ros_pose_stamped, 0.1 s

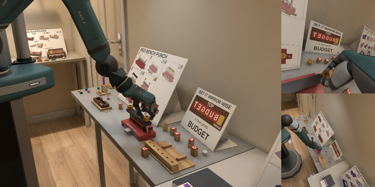R 447 367 89, -9 21 -97, 91 41 1, 9, tips 15 30 124, 15 65 125, 6 45 63. Base. Camera 1037 -275 474, -66 68 -32, 73 68 -3
pose: {position: {x: 0.4470, y: 0.3673, z: 0.0887}, orientation: {x: -0.540, y: -0.834, z: -0.064, w: 0.094}}
gripper: {position: 0.0095}
thumb: {thumb_x: 0.0146, thumb_y: 0.0304, thumb_z: 0.1238}
index: {index_x: 0.0150, index_y: 0.0646, index_z: 0.1250}
middle: {middle_x: 0.0062, middle_y: 0.0452, middle_z: 0.0630}
base: {forward: 0.0000, left: 0.0000, turn_left: 0.000}

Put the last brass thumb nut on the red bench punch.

pose: {position: {x: 0.4471, y: 0.3661, z: 0.0880}, orientation: {x: -0.583, y: -0.797, z: -0.097, w: 0.128}}
gripper: {position: 0.0000}
thumb: {thumb_x: 0.0163, thumb_y: 0.0422, thumb_z: 0.1210}
index: {index_x: 0.0166, index_y: 0.0530, index_z: 0.1218}
middle: {middle_x: 0.0062, middle_y: 0.0444, middle_z: 0.0637}
base: {forward: 0.0003, left: 0.0000, turn_left: 0.000}
